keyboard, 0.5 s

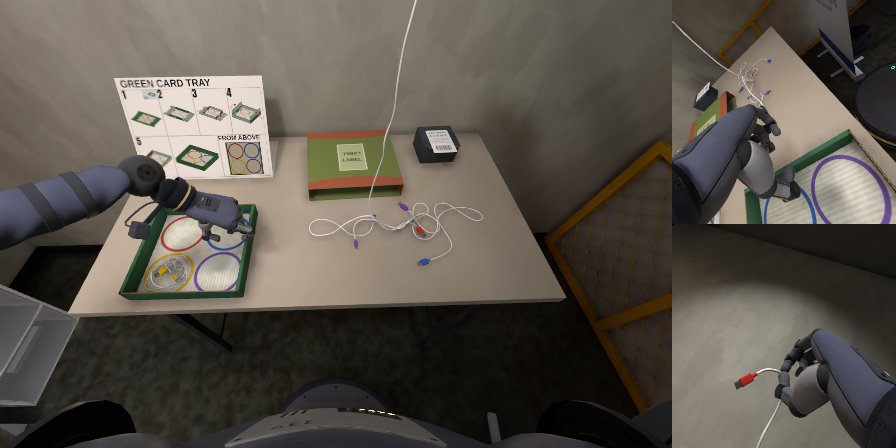R 83 -182 413, -50 31 81, -16 -95 26, 0, tips 17 40 107, 19 53 108, 7 45 65, -10 42 57, -21 41 52. L -241 546 345, 0 100 0, -100 0 -3, 30, tips 16 -16 107, 16 -78 108, 6 -43 74, -10 -40 66, -21 -39 59. Base. Head 0 54. Camera 1465, 0 81 58, 100 0 0

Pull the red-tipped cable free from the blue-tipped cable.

L> x1
